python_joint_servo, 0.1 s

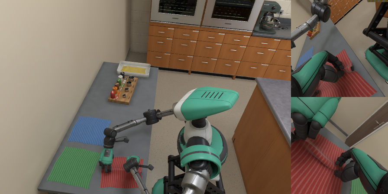R joints 66 7 -56 70 74 -73 -42, 527 108 26, 1 3 -100, 1 100 3, 16, tips 15 31 125, 24 61 126, 6 63 125, -10 40 66, -21 39 60. L joints 71 66 -72 125 99 -60 -38, 368 112 48, 0 0 -100, 0 100 0, 0, tips 16 -41 123, 23 -56 125, 7 -55 124, -10 -43 56, -22 -42 51. Torso joints 229. Base. Camera 316 847 1190, 3 -78 -62, -99 -9 7
right.servo_j([1.154, 0.114, -0.970, 1.223, 1.285, -1.279, -0.732])
right.gripper.move(0.016)
right.move_thumb(0.015, 0.031, 0.125)
right.move_index(0.024, 0.061, 0.126)
right.move_middle(0.006, 0.063, 0.125)
right.move_ring(-0.010, 0.040, 0.066)
right.move_little(-0.021, 0.039, 0.060)
left.servo_j([1.243, 1.156, -1.263, 2.189, 1.732, -1.044, -0.671])
left.gripper.move(0.000)
left.move_thumb(0.016, -0.041, 0.123)
left.move_index(0.023, -0.056, 0.125)
left.move_middle(0.007, -0.055, 0.124)
left.move_ring(-0.010, -0.043, 0.056)
left.move_little(-0.022, -0.042, 0.051)
torso.move(0.229)
base.move(0.000, 0.000, 0.000)

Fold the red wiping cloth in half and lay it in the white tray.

right.servo_j([1.162, 0.114, -0.966, 1.229, 1.287, -1.289, -0.723])
right.gripper.move(0.046)
right.move_thumb(0.015, 0.015, 0.125)
right.move_index(0.024, 0.078, 0.126)
right.move_middle(0.006, 0.078, 0.125)
right.move_ring(-0.010, 0.040, 0.067)
left.servo_j([1.248, 1.156, -1.257, 2.190, 1.739, -1.052, -0.668])
left.move_thumb(0.016, -0.048, 0.121)
left.move_index(0.023, -0.051, 0.123)
left.move_middle(0.006, -0.051, 0.122)
left.move_ring(-0.010, -0.042, 0.056)
